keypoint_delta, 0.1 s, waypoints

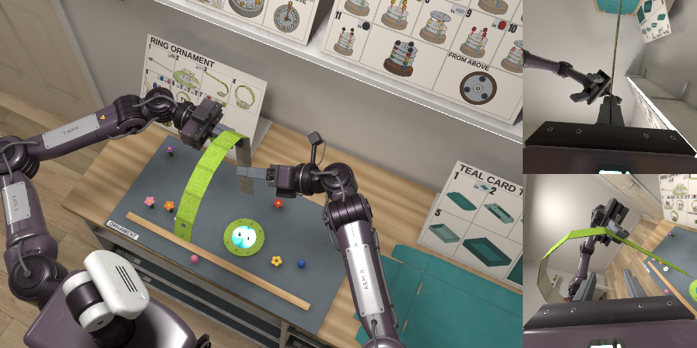R -39 1089 609, -91 29 30, 40 81 43, 50. L -60 1083 688, 88 0 -47, 47 0 88, 0. Base. Camera 2398, -1 87 48, 100 1 0

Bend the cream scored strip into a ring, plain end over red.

R503506522508560480524519515 L500458501497498496502498504 B500500500
